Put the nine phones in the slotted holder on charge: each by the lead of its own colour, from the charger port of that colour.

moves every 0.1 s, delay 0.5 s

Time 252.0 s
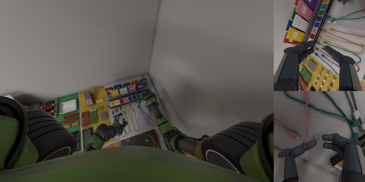C562 R533728328492600504409491540013t500485629i512514631m488515630e551652254 L471692297511566574552560439026t500522645i512479647m488479646e408627196 E503562

R505502501499522499500
R507503500499525499500
R507503500499525499500
R507502500499524499500
R506502500500521500500
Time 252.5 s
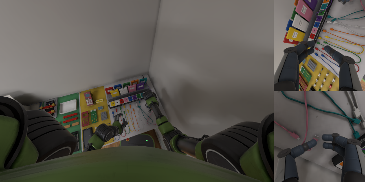C562 R534728328493600505413491548013t500485629i512514631m488515630e551652255 L471692297511566574552560439026t500522645i512479647m488479646e408627197 E503562

R504502500500514500500
R503502500500508500500
R501501499
hold
hold
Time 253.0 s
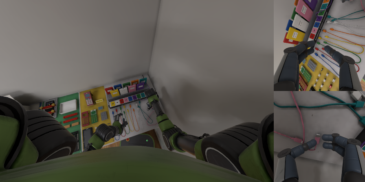C562 R536729329495600505432493573013t500485629i512514631m488515630e551652258 L471692297511566574552560439026t500522645i512479647m488479646e408627196 E503562

hold
hold
hold
R500500499501502500500
R500502498501504500500
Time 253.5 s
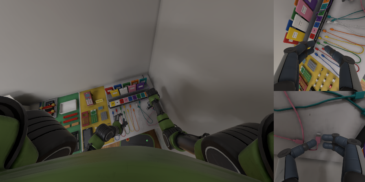C562 R537729329496600506438493578013t500485629i512514631m488515630e551651259 L471692297511566574552560439026t500522645i512479647m488479646e408627196 E503562

R500505497502507501500
R501508496502508501500
R501510497502507501500
R501509498502505501500
R501508499
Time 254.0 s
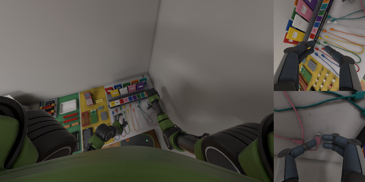C562 R537730328496600506439493579013t500485629i512514631m488515630e551652258 L471692297511566574552560439026t500522645i512479647m488479646e408627196 E503562

hold
R500503499
hold
hold
R500500500
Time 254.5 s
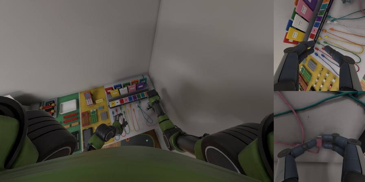C562 R537733328495599509445490583013t500485629i512514631m488515630e551652257 L471692297511566574552560439026t500522645i512479647m488479646e408627196 E503562

hold
hold
hold
hold
hold
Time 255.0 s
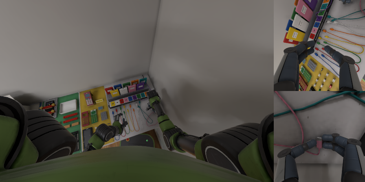C562 R537734328495599509446490583013t500485629i512514631m488515630e551652257 L471692297511566574552560439026t500522645i512479647m488479646e408627196 E503562

hold
hold
hold
hold
R501499498
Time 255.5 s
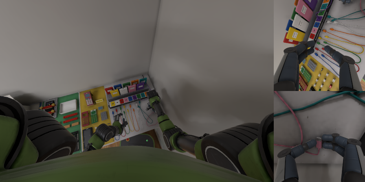C562 R537734328495599509446490583013t500485629i512514631m488515630e551652258 L471692297511566574552560439026t500522645i512479647m488479646e408627196 E503562

R502498498
hold
hold
R501499499
Rt500504500i500496500m500496500
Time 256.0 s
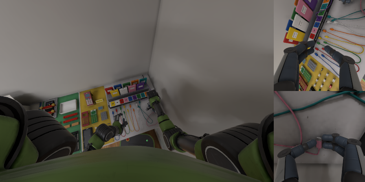C562 R537734328495599509446490583013t500485629i512514631m488515630e551652258 L471692297511566574552560439026t500522645i512479647m488479646e408627196 E503562

Rt500505500i500495500m500495500
Rt500505500i500495500m500495500
Rt500505500i500495500m500495500
Rt500505500i500495500m500499500
Rt500505500i500500499
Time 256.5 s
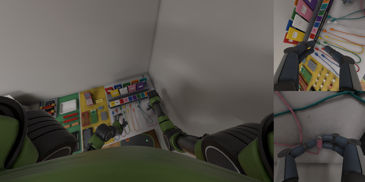C562 R537733327495599509446490583012t500485629i512514631m488514630e552652257 L471692297511566574552560439026t500522645i512479647m488479646e408627196 E503562

Rt500505500i500500499m500501499
Rt500505500
Rt500503500m500499499
Rt500501499i500498499m500497499
Rt500501498i500496499m500495499
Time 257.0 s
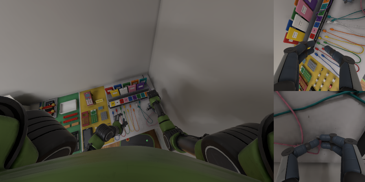C562 R537733328495599509446490583000t500493629i512509632m488510631e552652257 L471692297511566574552560439026t500522645i512479647m488479646e408627197 E503562

Rt500501498
Ri500497499
hold
Rt500502499i500498499
hold
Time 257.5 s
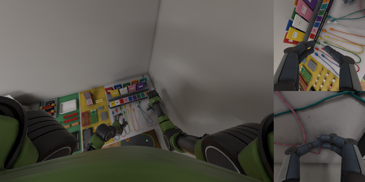C562 R537733327495599509446490583000t500497628i512508630m488509630e552652257 L471692297511566574552560439026t500522645i512479647m488479646e408627196 E503562

hold
Rt500501500
Rt500496501i500502500m500502500
Rt500491501i500505500m500504500
Rt500490501i500506501m500505501
hold
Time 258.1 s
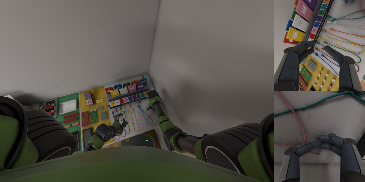C562 R537733327495599509446490583000t500497628i512506630m488507630e552652257 L471692297511566574552560439026t500522645i512479647m488479646e408627196 E503562

hold
Ri500501500
hold
hold
hold
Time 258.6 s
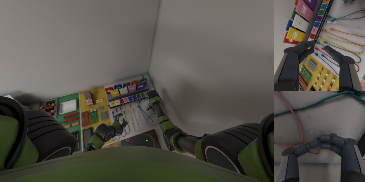C562 R537733327495599509446490583005t500489629i512511630m488511630e552652257 L471692297511566574552560439026t500522645i512479647m488479646e408627196 E503562

hold
hold
hold
hold
Rt500498500i500502500m500502500
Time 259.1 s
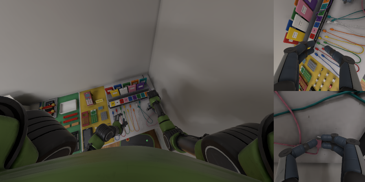C562 R537733327495599509446490583008t500487629i512512631m488512631e552652257 L471692297511566574552560439026t500522645i512479647m488479646e408627196 E503562

R501500498
Rt500498500i500502500m500502500
R501501498
hold
Rt500504500i500496500m500496500
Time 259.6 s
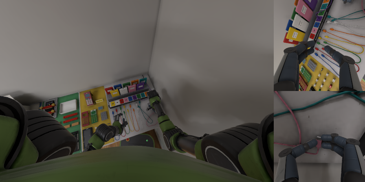C562 R537733327495599509446490583008t500487629i512512631m488512631e552652257 L471692297511566574552560439026t500522645i512479647m488479646e408627196 E503562

Rt500505500i500495500m500495500
Rt500505500i500495500m500495500
Rt500505500i500495500m500495500
Rt500500499i500498500m500500499
Rt500503498i500498499m500497498
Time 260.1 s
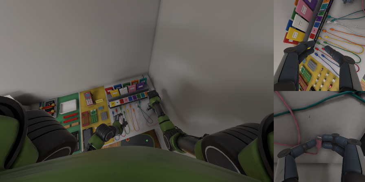C562 R537734327495599509446490583013t500485629i512514631m488514631e552652257 L471692297511566574552560439026t500522645i512479647m488479646e408627196 E503562

Rt500505497i500496498m500495498
Rm500496498
hold
hold
R500501500
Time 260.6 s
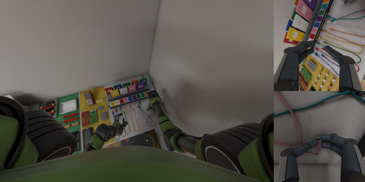C562 R537734327495599509446490583005t500488630i512510631m488511631e552652257 L471692297511566574552560439026t500522645i512479647m488479646e408627197 E503562

R500502500
hold
R501503500
hold
hold
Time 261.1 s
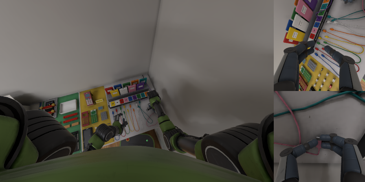C562 R537734327495599509446490583005t500488630i512510631m488511631e552652257 L471692297511566574552560439026t500522645i512479647m488479646e408627196 E503562

R501501499501500501500
R501499499502501501500
R500495499504501503500
R500491499506503504500
R498486499508506505500
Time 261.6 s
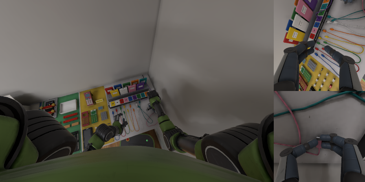C562 R537734327495599509446490583005t500488630i512510631m488511631e552652257 L471692297511566574552560439026t500522645i512479647m488479646e408627197 E503562

R496482499510511505500
R494480498511515505500
R492480498512519505500
R491482497511521505500
R491484497509523505500
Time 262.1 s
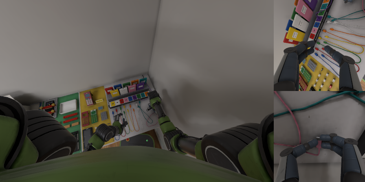C562 R537732327493599514448485584005t500488630i512509631m488511631e553652252 L471692297511566574552560439026t500522645i512479647m488479646e408627196 E503562

R490486496507524505500
R490489496504525504500
R490491496502525504500
R490491496500525504500
R490491495499525504500
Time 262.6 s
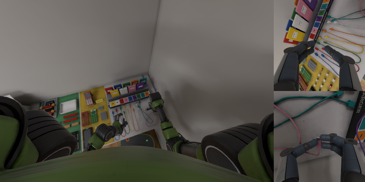C562 R534725327492595530468469590005t500488630i512509631m488511631e555653243 L471692297511566574552560439026t500522645i512479647m488479646e408627197 E503562

R490491495499525504500
R490492495498525504500
R490492496497525504500
R490492496496525504500
R490492497495525504500
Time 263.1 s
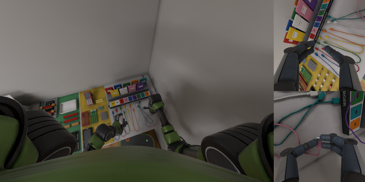C562 R531721326498593536500464593005t500488630i512509631m488511631e556653240 L471692297511566574552560439026t500522645i512479647m488479646e408627197 E503562

R490492497494524503500
R490492497493524503500 L502500500
R491492497492524503500 L507500500
R491492496491524503500 L516501501502500499500
R491492497491523503500 L529502502504500498500
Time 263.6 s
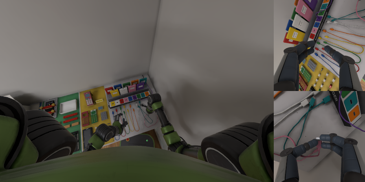C562 R527718324505595532533468589005t500488630i512509631m488511631e556653240 L471692297511566574552560439026t500522645i512479647m488479646e408627197 E503562

R492492497491522503500 L542502503506500497500
R492493498490521503500 L554503504507500496500
R492493498489521503500 L564503504509500495500
R492493498488522502500 L569504504509500494500
R493492498487522502500 L570504505509501494500
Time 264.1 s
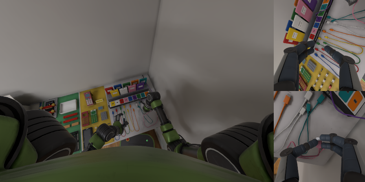C562 R523715323510597520561478576005t500488630i512509631m488511631e555653244 L473692297511565575552561440026t500522645i512479647m488479646e402628204 E503562

R493493497486522502500 L561506508507501495500
R493493497486521502500 L547508512506500496500
R493493497485521501500 L531509514
R493493497485520501500 L517508513
R493493498484520501500 L508505509
